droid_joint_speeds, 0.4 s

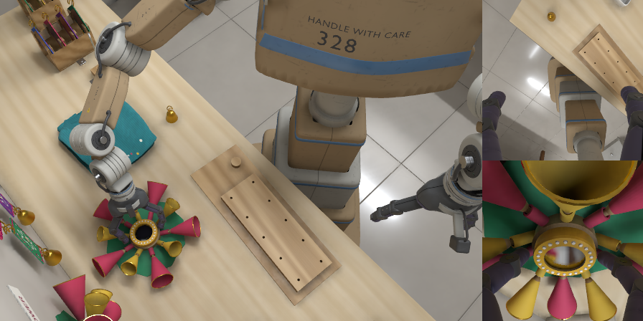R joints 5 47 -11 70 -53 -20 -59, 358 -460 38, 33 19 -92, -50 87 0, 77, tips 0 -45 145, 0 48 146. L joints 124 2 -110 83 -76 36 -101, 399 91 426, 0 0 -100, 0 -100 0, 126, tips 0 75 146, 0 -74 147. Torso joints 633. Base. Camera 658 -201 1130, -43 -2 -90, -9 100 2

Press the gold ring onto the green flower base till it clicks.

[-0.06, 0.06, 0.06, 0.18, -0.09, -0.04, 0.15, 0.38, 0.000, 0.003, 0.001, 0.000, -0.007, 0.003, 0.00, 0.00, 0.00, 0.00, 0.00, 0.00, 0.00, 0.00, 0.000, 0.000, 0.000, 0.000, 0.000, 0.000, 0.000, 0.000, 0.000, 0.000]
